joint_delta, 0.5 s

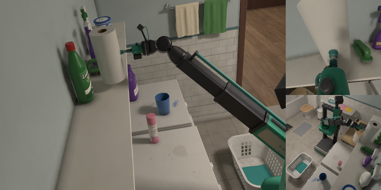R joints -58 128 185 198 45 -48 146, 410 767 1606, 0 100 0, 100 0 0, 0. Torso joints 571. Camera -701 678 2101, 83 2 -55, -8 -99 -15

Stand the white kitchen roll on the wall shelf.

R496485495495507514487500
